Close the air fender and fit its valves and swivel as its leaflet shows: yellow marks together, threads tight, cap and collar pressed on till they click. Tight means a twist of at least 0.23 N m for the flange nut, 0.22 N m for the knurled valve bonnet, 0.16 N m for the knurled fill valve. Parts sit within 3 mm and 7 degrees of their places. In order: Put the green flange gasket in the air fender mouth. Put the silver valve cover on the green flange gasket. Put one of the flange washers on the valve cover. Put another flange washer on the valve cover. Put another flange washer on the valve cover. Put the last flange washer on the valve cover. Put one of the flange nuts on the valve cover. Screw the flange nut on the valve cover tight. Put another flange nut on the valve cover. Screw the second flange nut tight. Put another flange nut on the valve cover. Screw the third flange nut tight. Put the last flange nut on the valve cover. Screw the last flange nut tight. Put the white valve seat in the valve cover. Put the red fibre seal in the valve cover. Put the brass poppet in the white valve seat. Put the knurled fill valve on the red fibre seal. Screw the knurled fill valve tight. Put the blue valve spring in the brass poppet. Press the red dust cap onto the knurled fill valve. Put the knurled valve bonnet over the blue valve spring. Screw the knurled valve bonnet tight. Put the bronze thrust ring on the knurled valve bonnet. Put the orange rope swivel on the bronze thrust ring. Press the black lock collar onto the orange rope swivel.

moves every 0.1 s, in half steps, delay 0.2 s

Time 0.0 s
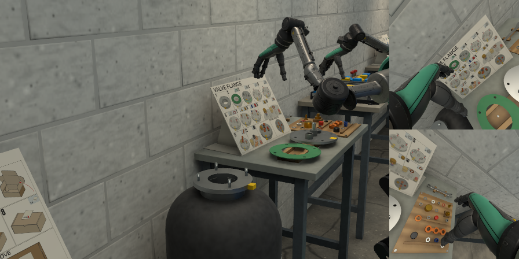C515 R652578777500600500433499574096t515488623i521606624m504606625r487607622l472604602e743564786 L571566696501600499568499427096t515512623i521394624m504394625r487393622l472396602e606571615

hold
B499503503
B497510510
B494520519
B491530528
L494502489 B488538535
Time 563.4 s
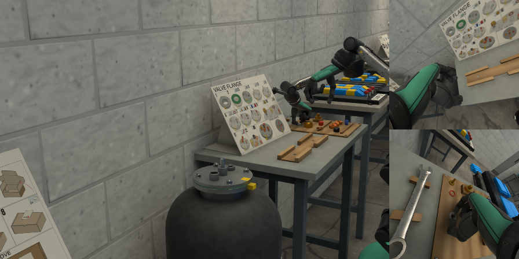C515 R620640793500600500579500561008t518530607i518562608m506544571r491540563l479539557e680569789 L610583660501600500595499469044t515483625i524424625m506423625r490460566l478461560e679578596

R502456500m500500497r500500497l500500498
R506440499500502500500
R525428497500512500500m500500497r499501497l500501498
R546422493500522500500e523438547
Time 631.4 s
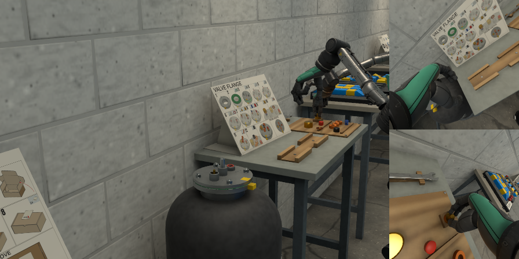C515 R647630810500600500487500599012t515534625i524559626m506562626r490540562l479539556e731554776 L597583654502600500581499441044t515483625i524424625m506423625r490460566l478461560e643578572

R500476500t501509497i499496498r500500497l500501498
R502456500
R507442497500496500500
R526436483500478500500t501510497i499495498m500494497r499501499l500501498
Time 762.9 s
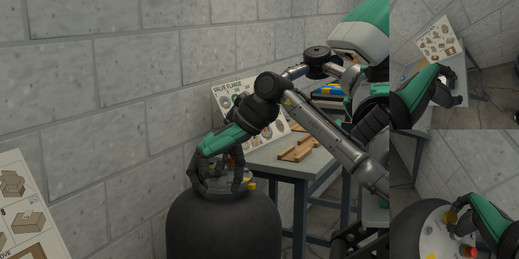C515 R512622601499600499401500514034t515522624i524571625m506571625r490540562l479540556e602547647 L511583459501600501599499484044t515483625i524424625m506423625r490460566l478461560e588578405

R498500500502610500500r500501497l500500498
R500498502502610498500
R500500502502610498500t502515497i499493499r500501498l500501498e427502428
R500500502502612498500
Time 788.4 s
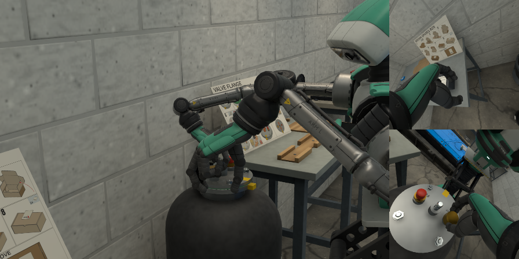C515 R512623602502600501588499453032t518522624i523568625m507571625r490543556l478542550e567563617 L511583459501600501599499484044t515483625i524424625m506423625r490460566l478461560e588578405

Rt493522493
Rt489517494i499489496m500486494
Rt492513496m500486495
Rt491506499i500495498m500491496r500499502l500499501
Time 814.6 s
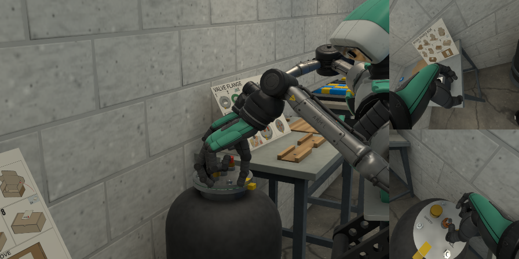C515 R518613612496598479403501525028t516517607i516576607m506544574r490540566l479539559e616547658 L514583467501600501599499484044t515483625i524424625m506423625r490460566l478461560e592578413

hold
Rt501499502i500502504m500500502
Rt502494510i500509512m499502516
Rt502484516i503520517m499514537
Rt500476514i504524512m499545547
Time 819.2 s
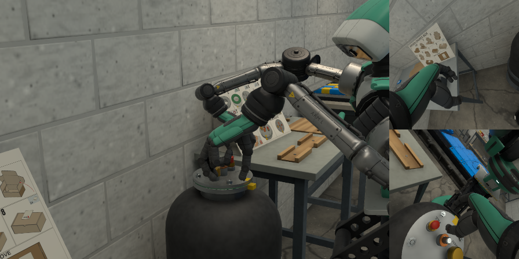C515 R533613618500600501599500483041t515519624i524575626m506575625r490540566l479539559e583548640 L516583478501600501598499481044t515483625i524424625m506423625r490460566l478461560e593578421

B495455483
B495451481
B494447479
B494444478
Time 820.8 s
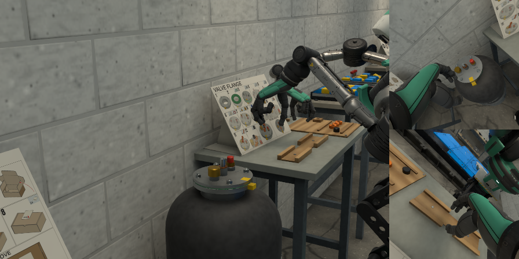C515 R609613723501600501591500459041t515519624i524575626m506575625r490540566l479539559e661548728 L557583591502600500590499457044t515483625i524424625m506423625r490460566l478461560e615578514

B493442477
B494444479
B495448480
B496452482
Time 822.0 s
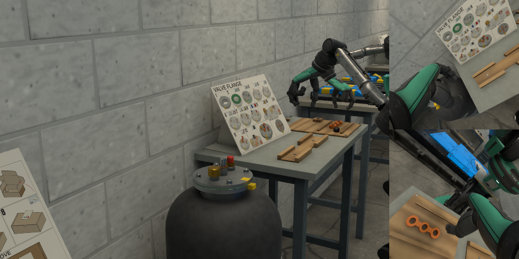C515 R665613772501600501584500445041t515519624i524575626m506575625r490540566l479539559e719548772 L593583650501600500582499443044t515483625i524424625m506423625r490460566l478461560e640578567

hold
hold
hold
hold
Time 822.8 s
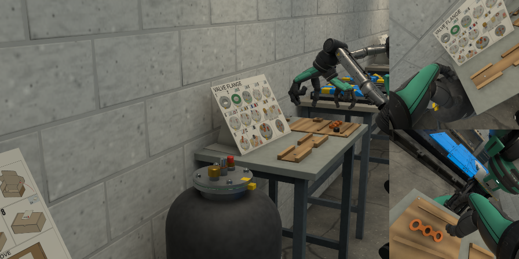C515 R667613774501600501583500445041t515519624i524575626m506575625r490540566l479539559e722548774 L595583652502600500582499443044t515483625i524424625m506423625r490460566l478461560e642578570

R481546545500502502500
R487536536
R491522523
R496510511
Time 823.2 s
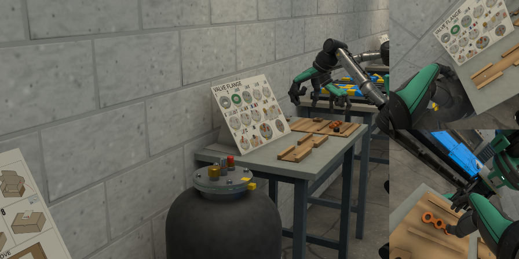C515 R663622782500600500583500444041t515519624i524575626m506575625r490540566l479539559e717554772 L594583652502600500582499443044t515483625i524424625m506423625r490460566l478461560e642578570

R497506505
R499502506
R499502504
hold
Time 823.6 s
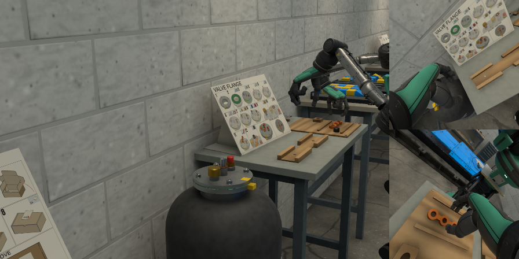C515 R662624785500600500583500444041t515519624i524575626m506575625r490540566l479539559e714557770 L595583652502600500582499443044t515483625i524424625m506423625r490460566l478461560e642578570

hold
hold
R498516500
R498534500
R498546500
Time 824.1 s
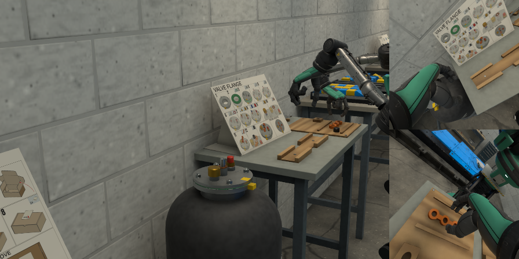C515 R662624785500600500583500444041t515519624i524575626m506575625r490540566l479539559e714557770 L595583652502600500582499443044t515483625i524424625m506423625r490460566l478461560e642578570

R498546500
R498538500
R500524500
R500512500
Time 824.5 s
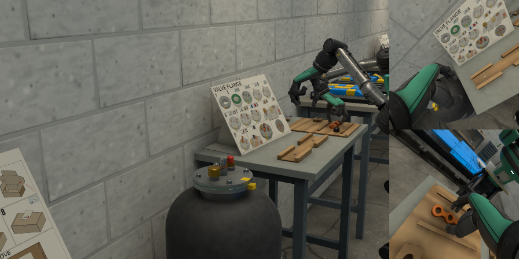C515 R662634785500600500583500444041t515519624i524575626m506575625r490540566l479539559e712562769 L594583652502600500582499443044t515483625i524424625m506423625r490460566l478461560e642578570

hold
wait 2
Rt500506500i500494500m500495500
hold
Ri500494500m500495500
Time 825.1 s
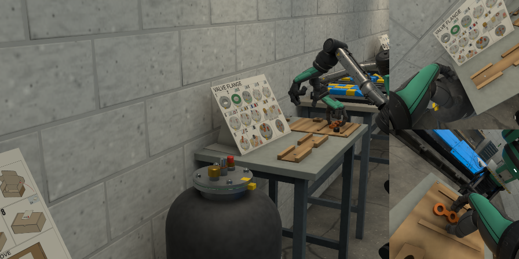C515 R661636785500600500583500444041t515519624i524575626m506575625r490540566l479539559e711564768 L595583652502600500582499443044t515483625i524424625m506423625r490460566l478461560e642578570

Rt500504500i500494500m500495500
Rt500504500i500494500m500495500
Rt500504500i500494500m500495500
Rt500503499i500497499m500498499
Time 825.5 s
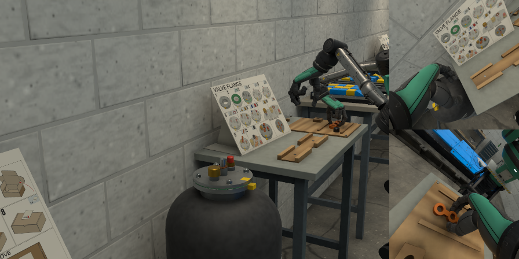C515 R661636785500600500583500444029t515525625i524568626m506569625r490540566l479539559e711564768 L595583652502600500582499443044t515483625i524424625m506423625r490460566l478461560e642578570

Rt500511497i499494498m500495498r500500498l500500499
Rt501520494i499491497m500492496r500500497l501500497
Rt502522493i498489497m500491496
Rt502522493m500490496r500500497
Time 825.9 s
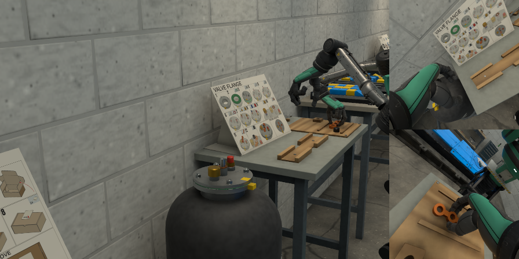C515 R661636785500600500583500444025t515526624i524566626m506566625r490540566l479539559e711564768 L595583652502600500582499443044t515483625i524424625m506423625r490460566l478461560e642578570

Ri498489497r500500497l500500498
Rl500500498
Rr500500497l500500498
Rl501501498
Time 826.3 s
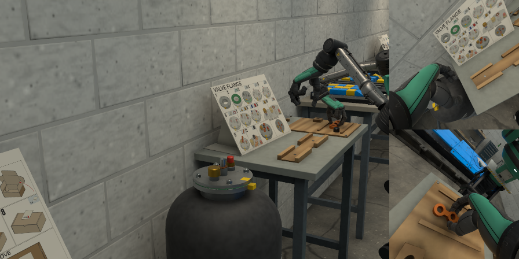C515 R661636785500600500583500444023t515528624i524565626m506566625r490540562l479539556e711564768 L595583652502600500582499443044t515483625i524424625m506423625r490460566l478461560e642578570

Rr500501497l500501498
hold
hold
R500496500r499501498l500501498
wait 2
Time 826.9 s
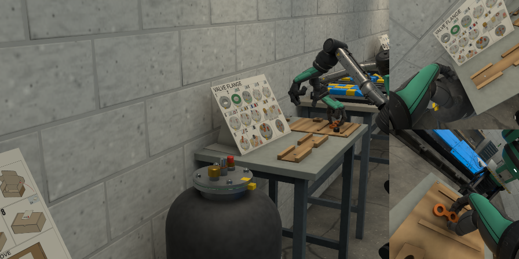C515 R661636785500600500583500444023t515528624i524565626m506566625r490541558l479540553e711564768 L595583652502600500582499443044t515483625i524424625m506423625r490460566l478461560e642578570

Rr500502499
hold
R502488500
R502476500
R500458500
R500446498500498500500
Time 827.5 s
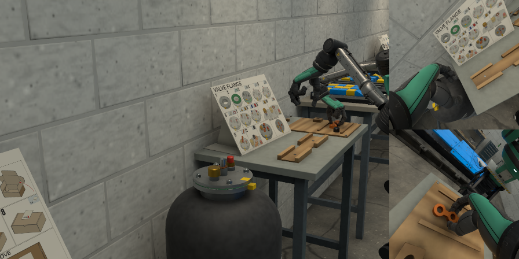C515 R661635785500600500583500444023t515528624i524565626m506566625r490543556l478541551e712564768 L594583652502600500582499443044t515483625i524424625m506423625r490460566l478461560e642578570

R505436495500478500500
R512434490500456500500
R515446485500436500500
R518462481500426500500e521450506
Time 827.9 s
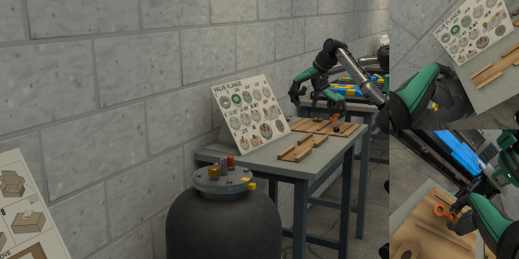C515 R662625785500600500586501449023t515528624i524565626m506566625r490543556l478541551e714558770 L594583652502600500582499443044t515483625i524424625m506423625r490460566l478461560e642578570

R518472479500420500500e524450505
R518472481498420500500e527452505
R518472483500424500500
R518476483500432498500
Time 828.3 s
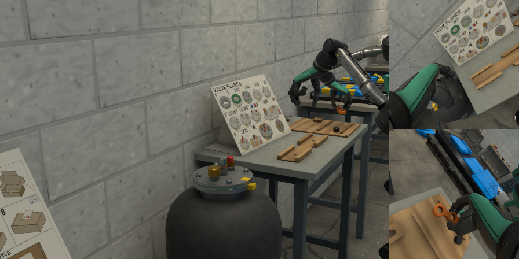C515 R665617781499600500600501497023t515528624i524565626m507566625r490543556l478541551e719547771 L594583652502600500582499443044t515483625i524424625m506423625r490460566l478461560e642577570

R513478486500446498500
R510484490500462500500
R505492495500480500500
hold
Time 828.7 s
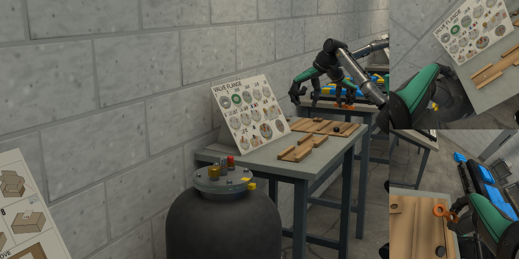C515 R668612778499600500589500545023t515528624i524565626m507566625r490543556l478541551e725540773 L595583652502600500582499443044t515483625i524424625m506423625r490460566l478461560e642577570

R500498500
hold
hold
B500503501
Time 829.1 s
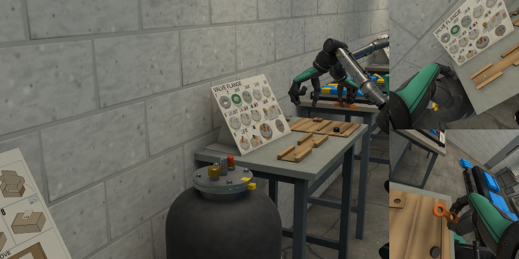C515 R669611777499600500585500553023t515528624i524565626m507566625r490543556l478541551e727539773 L595583652502600500582499443044t515483625i524424625m506423625r490460566l478461560e642577570

B501507503
B501513505
B501518507
B502524509
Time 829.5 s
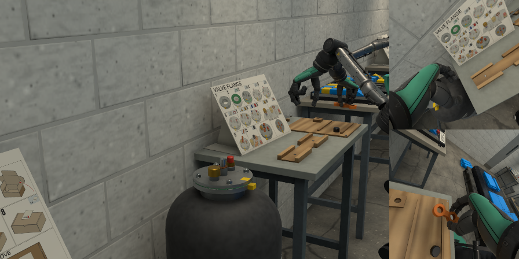C515 R668611777499600500585501553023t515528624i524565626m507566625r490543556l478541551e725539772 L594583651501600500582499443044t515483625i524424625m506423625r490460566l478461560e641577569

B503529511
B503534513
B502538515
B503543517
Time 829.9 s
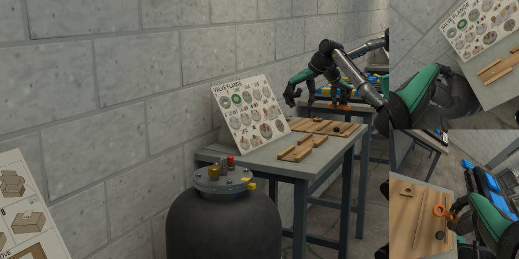C515 R658611769499600500584501555023t515528624i524565626m507566625r490543556l478541551e715539766 L587583642501600500584499445044t515483625i524424625m506423625r490460566l478461560e637577561

Rt503521494 B503548518
B504551520
B503554521
B504558522
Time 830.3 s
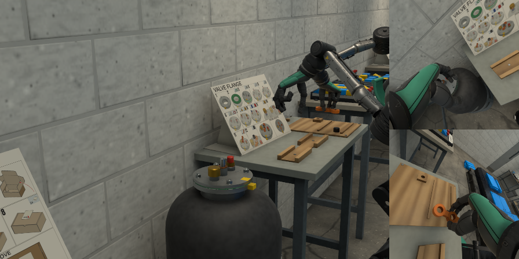C515 R640611754499600500581501559023t515528624i524565626m507566625r490543556l478541551e697539754 L575583624501600500586499449044t515483625i524424625m506423625r490460566l478461560e629577545

B504561523
B504562525
B504564525
B504566525
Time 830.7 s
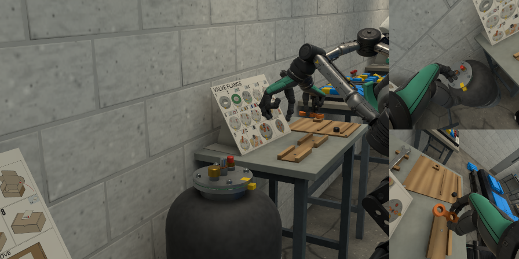C515 R617611732499600500577501564023t516528624i524565626m507566625r490543556l478541551e674539736 L561583598501600500589499455044t515483625i524424625m506423625r490460566l478461560e619577523

B504567526
B504567526
B504567526
B504566526
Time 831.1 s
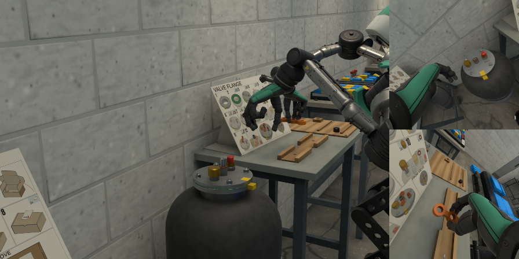C515 R592611706500600500572500569023t516528624i524565626m507566625r490543556l478541551e649539714 L546583568502600500592499462044t515483625i524424625m506423625r490460566l478461560e610577498

B504565525
B504564524
B504562524
B504559523
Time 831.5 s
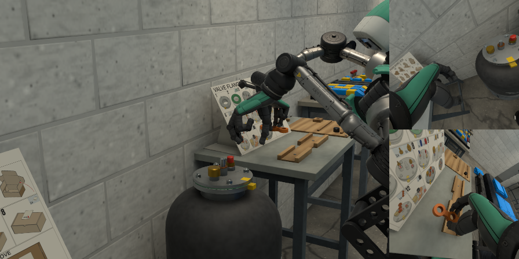C515 R569611677500600500567500574023t516528624i524565626m507566625r490543556l478541551e625539689 L533583536502600500595499469044t515483625i524424625m506423625r490460566l478461560e602577471

B504556522
B504554521
B504550520
B503546518
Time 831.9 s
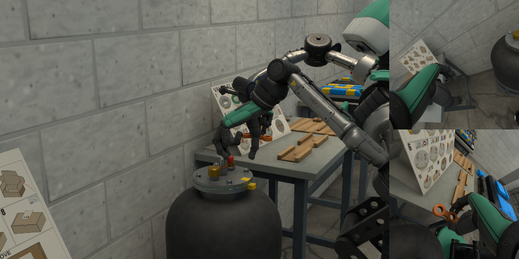C515 R550611650500600500562500579023t516528624i524565626m507566625r490543556l478541551e605539666 L523583506502600501597499475044t515483625i524424625m506423625r490460566l478461560e597577446

B503541516
B502537514
B502532512
B502528510
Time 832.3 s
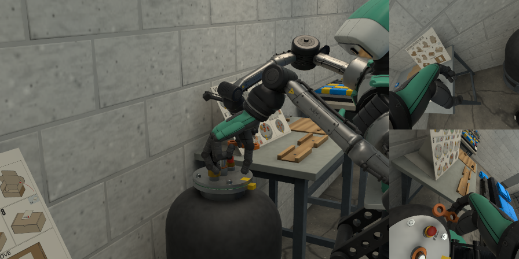C515 R536611627500600500558500582023t516528624i524565626m507566625r490543556l478541551e591539646 L517584483502600501598499480044t515483625i524424625m506423625r490460566l478461560e594577427

B502522509
B501517507
B501511504
hold
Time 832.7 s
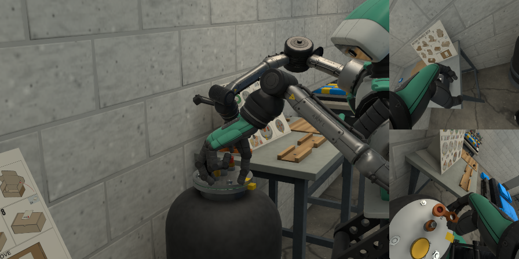C515 R529611613500600500555500584023t516528624i524565626m507566625r490543556l478541551e583539634 L514583468501600501599499483044t515483625i524424625m506423625r490460566l478461560e592577415

hold
hold
hold
hold
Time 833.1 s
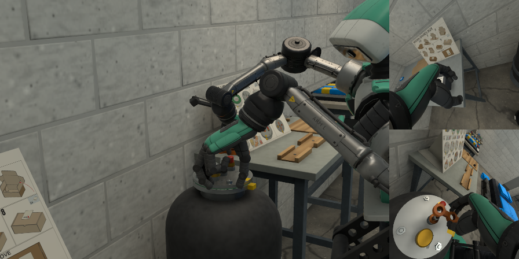C515 R527611610500600500554500584023t516528624i524565626m507566625r490543556l478541551e581539631 L514583465501600501599499484044t515483625i524424625m506423625r490460566l478461560e592577412

R484500501
R467502504
R462504507
R466504506
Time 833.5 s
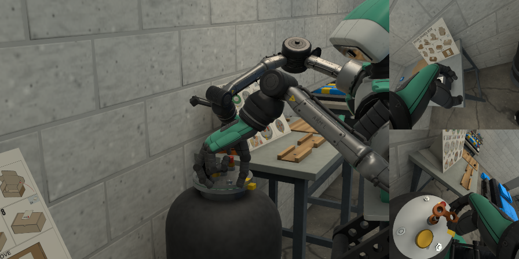C515 R526611611499600500554500584023t516528624i524565626m507566625r490543556l478541551e580539631 L514583465501600501599499484044t515483625i524424625m506423625r490460566l478461560e592577412

R477504504502498500500
R487504502
R494502501
R498500502
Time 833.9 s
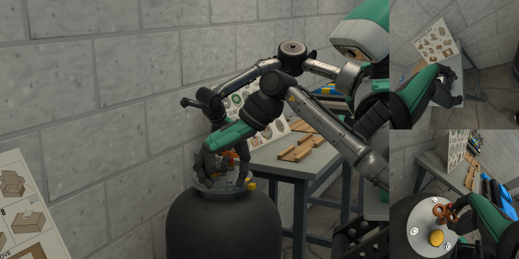C515 R519613612500600500554500584023t516528624i524565626m507566625r490543556l478541551e577541627 L514583466501600501599499484044t515483625i524424625m506423625r490460566l478461560e592577412

R500500500
hold
hold
R500498500
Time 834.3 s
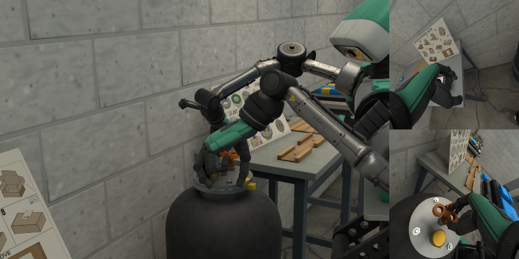C515 R518613612500600501554500584023t516528624i524565626m507566625r490543556l478541551e576542627 L514583466501600501599499484044t515483625i524424625m506423625r490460566l478461560e592577412

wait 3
R502504500500502500500
R502510498t501521493i499488496m499491497
R502514498500502500500
R502512500
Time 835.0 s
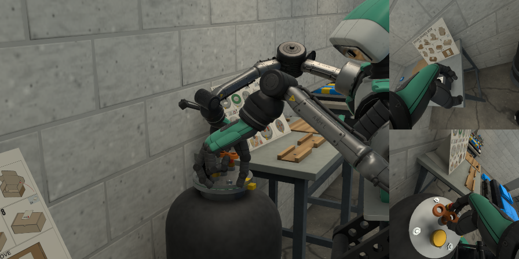C515 R518614612500600501554500584023t516528624i524565626m507566625r490543556l478541551e576542627 L514583466501600501599499484044t515483625i524424625m506423625r490460566l478461560e592577412

hold
R500500500
hold
hold
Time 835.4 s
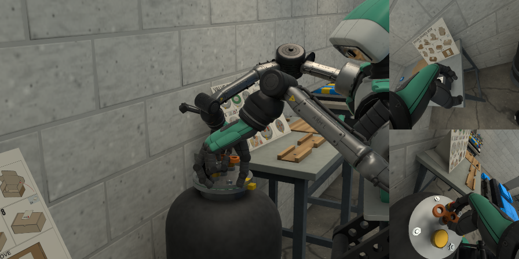C515 R518617612500600501555500584023t515528624i525564625m506566625r490543556l478541551e576544627 L514583466501600501599499484044t515483625i524424625m506423625r490460566l478461560e592577412

R500508500
R500518500t504520494m500490497
R502524500
R502520500
R502512500
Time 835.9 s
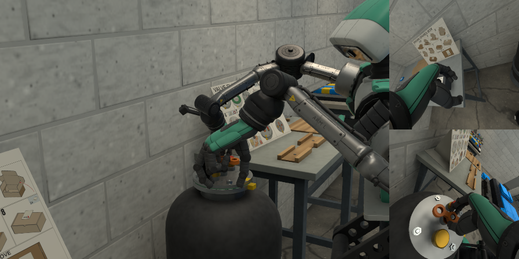C515 R518619612500600500555500584023t515528624i525564625m506566625r490543556l478541551e575545626 L514583466501600501599499484044t515483625i524424625m506423625r490460566l478461560e592577412

hold
hold
hold
R500498500
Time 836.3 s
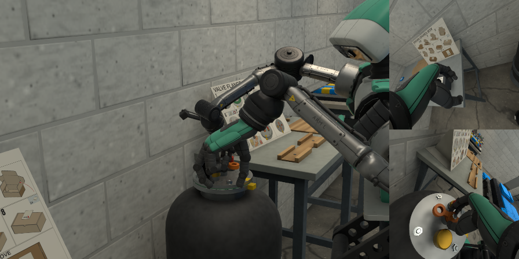C515 R518622612500600501555500584023t516528624i525564625m506566626r490543556l478541551e575546626 L514583466501600501599499484044t515483625i524424625m506423625r490460566l478461560e592577412

Rt501511497i499494498m500495498
Rt501500500i500499500m500499500
Rt500499500i500501500m500501500
Rt500499500i500502500m500502500
Rt500499500i500503500m500502500
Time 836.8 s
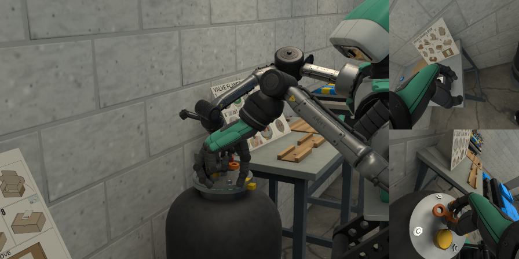C515 R518622612500600501555500584024t516527624i525565625m506566626r490543556l478541551e575546626 L514583466501600501599499484044t515483625i524424625m506423625r490460566l478461560e592577412

Rt500498500i500503500m500503500
Rt500497500
Rt500498500
Rt499500500i499501500r500498503l500500503
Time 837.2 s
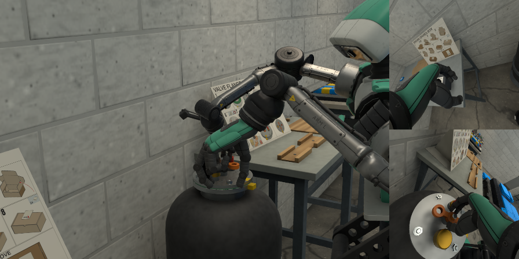C515 R518622612500600501555500584029t516525625i525568625m506569626r490543556l478541551e575546626 L514583466501600501599499484044t515483625i524424625m506423625r490460566l478461560e592577412

Ri499501500m500500499r500499503l500499503
Rr500498507l501498506
Rr500499503l500499504
R500494500l500500503
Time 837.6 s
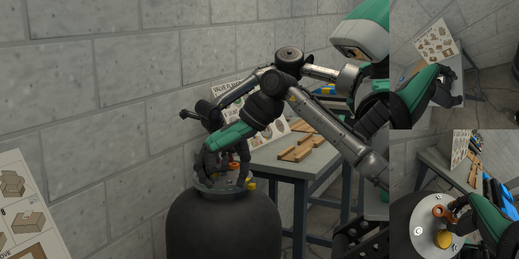C515 R518622612500600501555500584031t515523625i524569625m506570625r490542559l478541553e575546626 L514583466501600501599499484044t515483625i524424625m506423625r490460566l478461560e592577412

R500484500r500500502l500500502
R502470498r500500503
R504456499500498500500r500500502
R518458493500486500500r500500502l501500501
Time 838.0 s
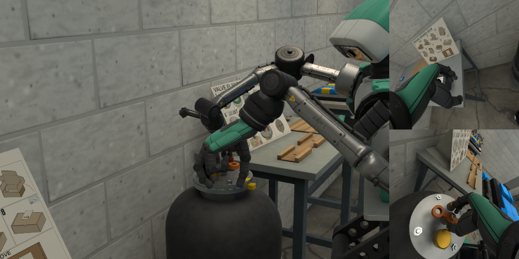C515 R518620612500600500555500584031t515524625i524570625m506570625r490541563l478540558e575545626 L514583466501600501599499484044t515483625i524424625m506423625r490460566l478461560e592577412

R538474483500468500500
R547490477500460500500r500500502
R543496480498464500500r500499501l500500501
R529498487498476500500
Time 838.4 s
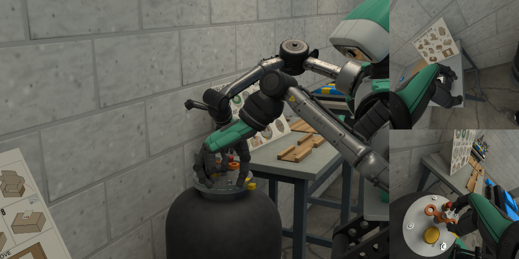C515 R523613610499600501542500591031t515524625i524570625m506570625r490541565l479540559e579540629 L514583466501600501599499484044t515483625i524424625m506423625r490460566l478461560e592577412

hold
R502500498
hold
hold
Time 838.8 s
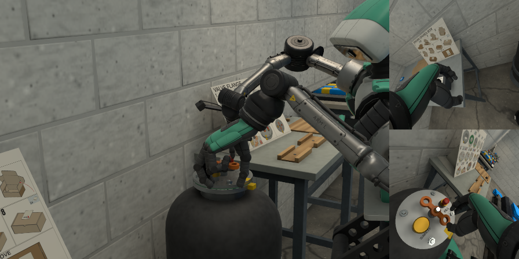C515 R528613607499600500528501596031t515524625i524570625m506570625r490540566l479540560e583538633 L514583466501600501599499484044t515483625i524424625m506423625r490460566l478461560e592577412

B500499500
B500495498
B499490496
B498484494
R503500505 B498479491
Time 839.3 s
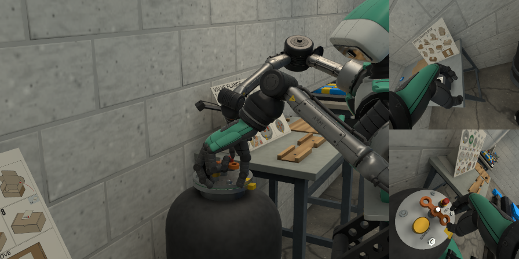C515 R528613608499600500529500596031t515524625i524570625m506570625r490540566l479540560e583538634 L514583466501600501599499484044t515483625i524424625m506423625r490460566l478461560e592577413

B497473489
B497468487
B496463486
B496459483
